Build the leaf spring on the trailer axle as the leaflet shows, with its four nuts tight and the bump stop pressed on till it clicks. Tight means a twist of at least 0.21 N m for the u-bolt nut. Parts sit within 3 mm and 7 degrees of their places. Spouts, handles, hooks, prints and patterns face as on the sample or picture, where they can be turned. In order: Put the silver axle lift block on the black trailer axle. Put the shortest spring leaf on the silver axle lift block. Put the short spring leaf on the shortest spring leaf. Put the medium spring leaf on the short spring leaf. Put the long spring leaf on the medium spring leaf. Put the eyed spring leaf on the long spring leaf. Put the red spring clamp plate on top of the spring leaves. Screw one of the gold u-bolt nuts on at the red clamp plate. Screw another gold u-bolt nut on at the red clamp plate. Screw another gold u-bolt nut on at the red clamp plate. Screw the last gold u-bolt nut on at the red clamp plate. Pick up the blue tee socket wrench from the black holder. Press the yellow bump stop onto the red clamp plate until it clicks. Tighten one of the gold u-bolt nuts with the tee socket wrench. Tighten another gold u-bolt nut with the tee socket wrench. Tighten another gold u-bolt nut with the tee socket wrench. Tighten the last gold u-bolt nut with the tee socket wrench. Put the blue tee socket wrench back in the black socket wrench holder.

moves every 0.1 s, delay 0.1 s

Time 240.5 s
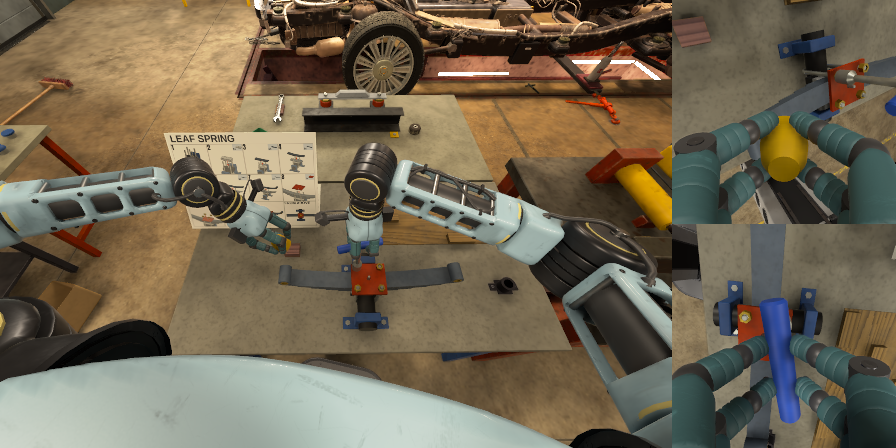C557 R515626316500600500499500600012t518483631i519511630m481515631r481488630e584578283 L471628318547588496586453480007t518511630i519488629m481489630r481511629e384558279 E512557

R501499498501571500500 Li503536474m503536474r503465475
R502499498501571500500e497509496 Li503536474m503536474r503465475
R502499498501571500500e499504498 Li503536474m503536474r503465475
R502499498501571500500 Li503536474m503536474r503465475
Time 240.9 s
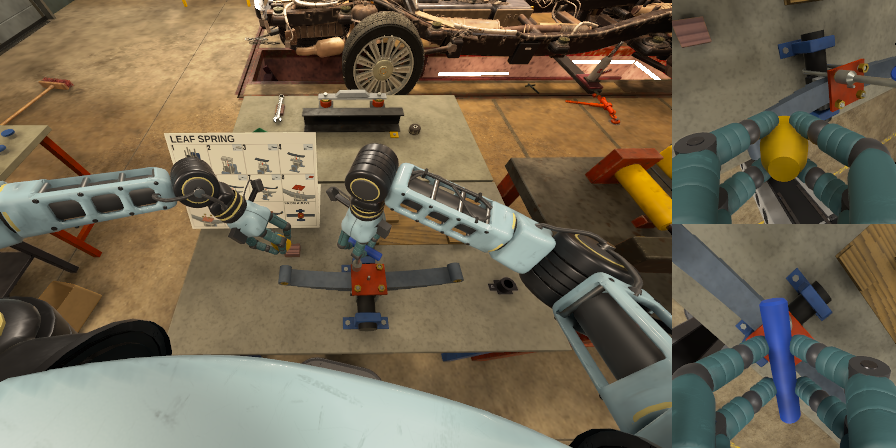C557 R516626316500600500573500569012t518483631i519511630m481515631r481488630e583583281 L471628318547588496586453480007t518511630i519488629m481489630r481511629e384558279 E512557

R501498498500565500500 Li503536474m503536474r503465475
R501493498500543500500 Li503536474m503536474r503465475
R501490498500514500500e499497502 Li503536474m503536474r503465475
R501491498500479500500e503489505 Li503536474m503536474r503465475
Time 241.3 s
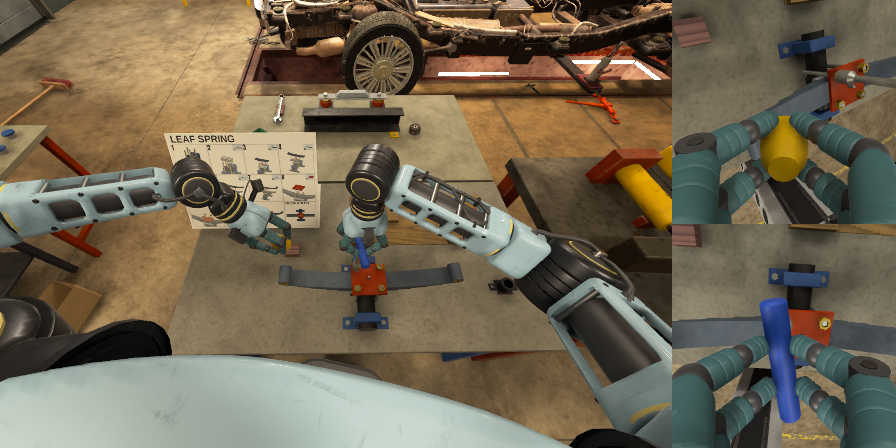C557 R516625316500600500600500503012t518483631i519511630m481515631r481488630e582585280 L471628318547588496586453480007t518511630i519488629m481489630r481511629e384558279 E512557

R501494498500452500500t501529484i500466477r500534477e505485507 Li503536474m503536474r503465475
R501497499500437500500e505485507 Li503536474m503536474r503465475
R501498499500431500500 Li503536474m503536474r503465475
R501498499500429500500 Li503536474m503536474r503465475
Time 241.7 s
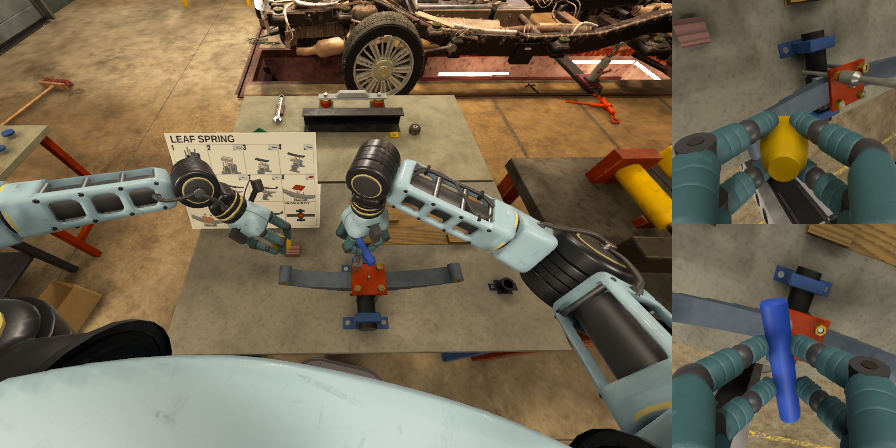C557 R516623316500600500591500541012t518483631i519511630m481515631r481487630e583582281 L471628318547588496586453480007t518511630i519488629m481489630r481511629e384558279 E512557

R501498498500429500500 Li503536474m503536474r503465475
R501499498500429500500 Li503536474m503536474r503465475
R501499498499429500500e503485505 Li503536474m503536474r503465475
R501499499499429500500 Li503536474m503536474r503465475
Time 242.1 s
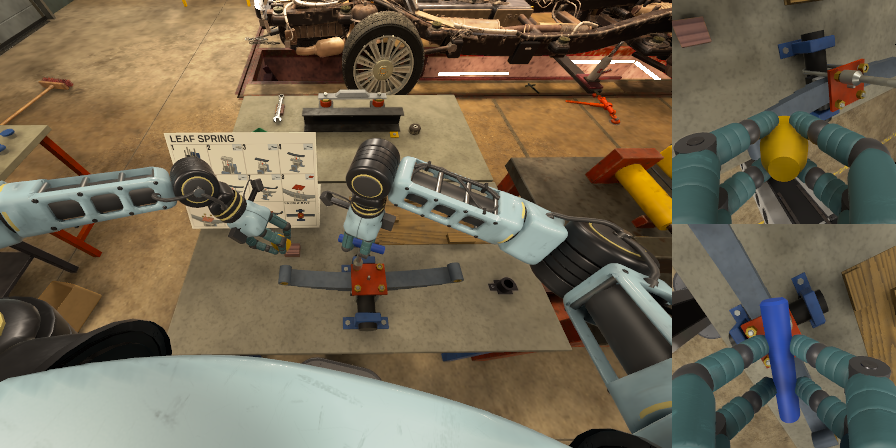C557 R516623316500600500532500595012t518483631i519511630m481515631r481487630e585577283 L471628318547588496586453480007t518511630i519488629m481489630r481511629e384558279 E512557

R501498499499429500500 Li503536474m503536474r503465475
R501498499500429501500 Li503536474m503536474r503465475
R501499498500429500500 Li503536474m503536474r503465475
R501498498500429500500 Li503536474m503536474r503465475
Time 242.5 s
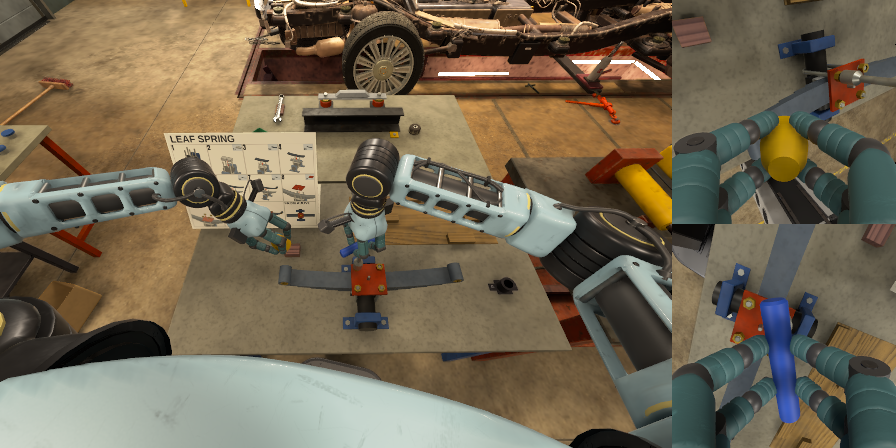C557 R516623316500600500452500588012t518483631i519511630m481515631r481487630e586573284 L471628318547588496586453480007t518511630i519488629m481489630r481511629e384558279 E512557

R501499498499429500500e501487504 Li503536474m503536474r503465475
R501498499499429500500 Li503536474m503536474r503465475
R501499499500430500500 Li503536474m503536474r503465475
R501498499500429500500 Li503536474m503536474r503465475
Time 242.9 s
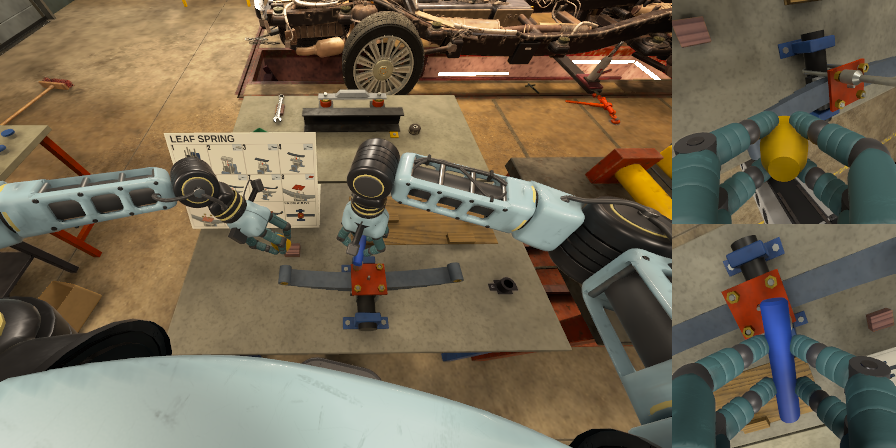C557 R516623316500600499403500524012t518483631i519511630m481515631r481487630e586569285 L471628318547588496586453480007t518511630i519488629m481489630r481511629e384558279 E512557

R501499498500429500500 Li503536474m503536474r503465475
R501498498500429500500 Li503536474m503536474r503465475
R501499498500429500500e500491502 Li503536474m503536474r503465475
R501499498500429500500 Li503536474m503536474r503465475
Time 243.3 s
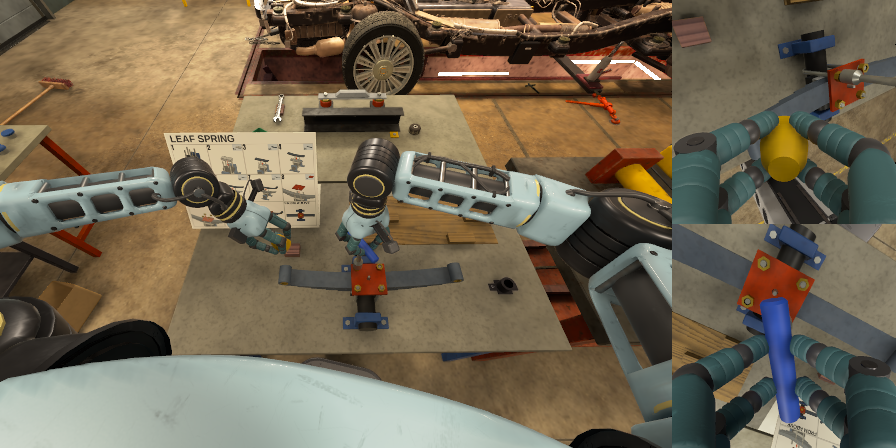C557 R516623316500600500417500445012t518483631i519511630m481515631r481487630e587567286 L471628318547588496586453480007t518511630i519488629m481489630r481511629e384558279 E512557

R501499499500429500500 Li503536474m503536474r503465475
R501498498500429500500 Li503536474m503536474r503465475
R501498498500429500500e500491502 Li503536474m503536474r503465475
R500498498500429500500 Li503536474m503536474r503465475
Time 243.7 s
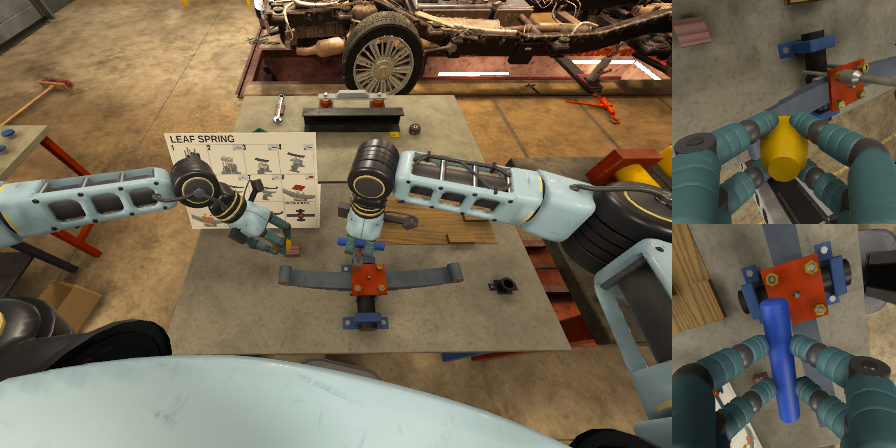C557 R516624316500600500484500401012t518483631i519511630m481515631r481487630e587564286 L471628318547588496586453480007t518511630i519488629m481489630r481511629e384558279 E512557

R501499498500434500500 Li503536474m503536474r503465475
R501499499500454500500 Li503536474m503536474r503465475
Li503536474m503536474r503465475
Li503536474m503536474r503465475
